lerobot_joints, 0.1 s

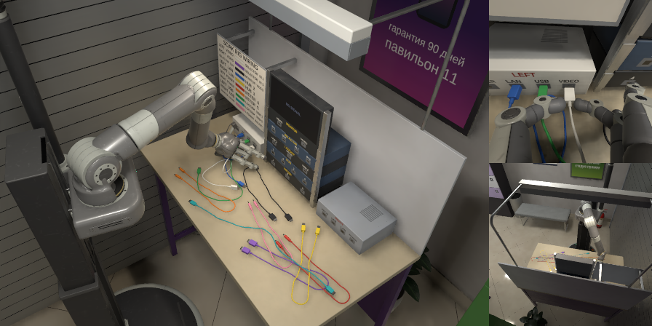R joints -22 76 25 94 56 -67 75, 666 373 44, 82 9 -57, 12 -99 2, 12, tips 0 -20 158, 30 105 172, 0 15 161, -30 95 176. Torso joints 952. Camera 146 -994 1338, 25 68 -69, 94 -35 0
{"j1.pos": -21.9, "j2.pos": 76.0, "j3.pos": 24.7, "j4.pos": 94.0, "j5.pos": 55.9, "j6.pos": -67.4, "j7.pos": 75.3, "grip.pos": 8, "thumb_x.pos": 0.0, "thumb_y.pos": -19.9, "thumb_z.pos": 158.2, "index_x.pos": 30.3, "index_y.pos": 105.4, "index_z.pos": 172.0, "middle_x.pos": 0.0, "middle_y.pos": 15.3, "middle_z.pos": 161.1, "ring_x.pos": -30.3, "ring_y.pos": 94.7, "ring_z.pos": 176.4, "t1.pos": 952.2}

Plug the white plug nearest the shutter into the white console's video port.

{"j1.pos": -22.3, "j2.pos": 77.8, "j3.pos": 24.1, "j4.pos": 93.5, "j5.pos": 53.3, "j6.pos": -72.2, "j7.pos": 80.9, "grip.pos": 0, "thumb_x.pos": 0.0, "thumb_y.pos": -6.9, "thumb_z.pos": 151.3, "index_x.pos": 30.3, "index_y.pos": 108.3, "index_z.pos": 170.0, "middle_x.pos": 0.0, "middle_y.pos": -5.7, "middle_z.pos": 148.0, "ring_x.pos": -30.3, "ring_y.pos": 94.6, "ring_z.pos": 176.5, "t1.pos": 952.3}
